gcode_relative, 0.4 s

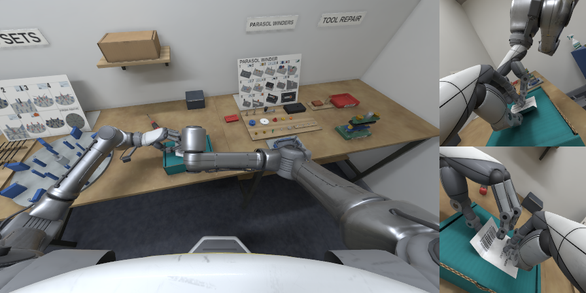R 547 127 84, 8 3 -100, 97 24 8, 0, tips 19 49 130, 27 53 135, 6 50 133, -11 55 131. L 537 188 102, 8 -66 -75, -26 71 -65, 27, tips 15 -27 135, 25 -71 135, 7 -71 135, -11 -72 132. Base. Head 0 52. Camera 129 0 622, 62 0 -78, 0 -100 0

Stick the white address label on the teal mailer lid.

T1 G91 G1 X-0.4 Y0.4 Z0.2
T1 M100 (thumb) 0.7 1.4 0.6
T1 M100 (index) -1.1 -0.2 0.1
T1 M100 (middle) 0.9 1.2 -0.2
T2 G91 G1 X-4.0 Y18.2 Z4.2 A0.0 B0.0 C0.0 S23.4
T2 M100 (thumb) 0.3 -1.7 -0.1
M100 (base) 0.0 0.0 0.1
